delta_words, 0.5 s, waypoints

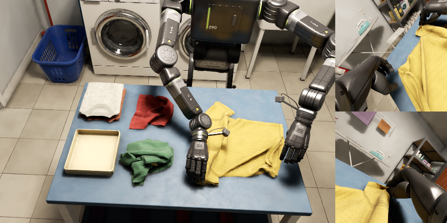R 138 1002 604, -5 72 -69, -12 -69 -71, 0, tips 15 42 125, 22 52 126, 4 50 127, -12 47 122, -28 49 109. L 452 942 681, -2 100 -3, 44 4 90, 34, tips 15 -22 124, 21 -72 126, 4 -71 125, -12 -72 122, -27 -74 110. Base. Camera 1034, 1 73 69, 100 -2 0

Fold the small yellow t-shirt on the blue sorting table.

R right 0t507545470i496472485m502483490r500500500 L left 32 down 30 near 23 tipaway 2 ccw 15 tipright 1 open 1t500500500i500500499m500500500r500500500l500500500 B500500500
